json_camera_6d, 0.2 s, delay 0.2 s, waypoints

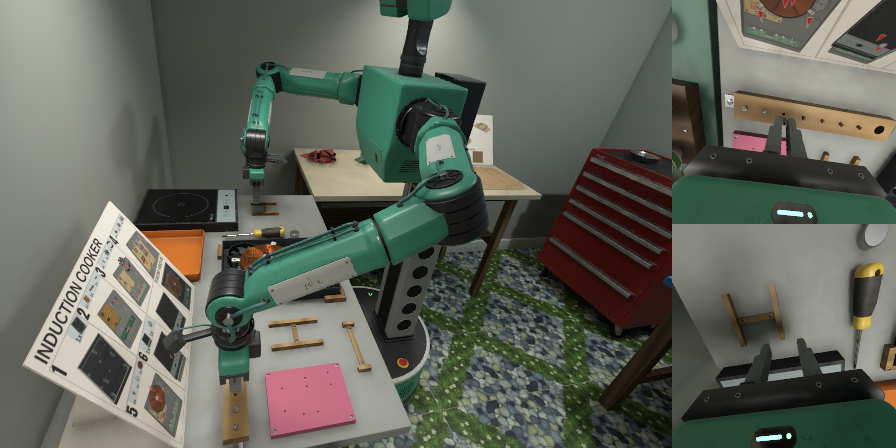R -287 -95 1256, -12 85 50, 25 52 -82, 38. L -188 294 656, -12 86 50, -25 -52 82, 8. Base. Camera 661, 12 -86 -50
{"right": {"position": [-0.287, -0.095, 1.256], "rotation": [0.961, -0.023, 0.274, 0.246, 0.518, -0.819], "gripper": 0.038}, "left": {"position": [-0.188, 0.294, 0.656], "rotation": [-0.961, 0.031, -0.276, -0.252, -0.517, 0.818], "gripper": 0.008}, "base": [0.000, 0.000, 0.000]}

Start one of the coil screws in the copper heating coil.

{"right": {"position": [-0.287, -0.095, 1.256], "rotation": [0.961, -0.023, 0.274, 0.246, 0.518, -0.819], "gripper": 0.038}, "left": {"position": [-0.168, 0.228, 0.692], "rotation": [-0.857, 0.174, -0.485, -0.502, -0.492, 0.711], "gripper": 0.000}, "base": [0.000, -0.001, 0.000]}
